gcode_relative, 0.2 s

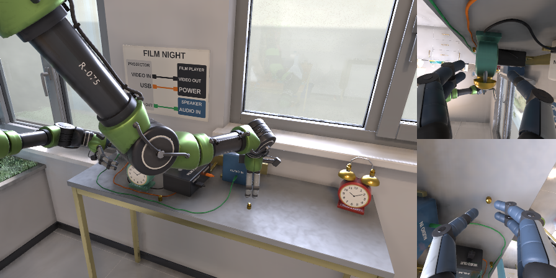R 649 -361 71, 0 0 -100, -88 -48 0, 28, tips 0 -23 146, 12 22 147, -12 22 147. L 524 125 94, 17 -89 -42, 98 18 0, 75, tips 0 47 146, 12 -46 147, -12 -45 147. Base. Camera -94 -657 578, 78 49 -38, 54 -84 2

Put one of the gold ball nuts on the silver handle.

T1 G91 G1 X0.0 Y0.0 Z0.0 A0.0 B0.0 C0.0 S27.4
T2 G91 G1 X1.5 Y-7.6 Z-3.5 A0.0 B0.0 C0.0 S75.3
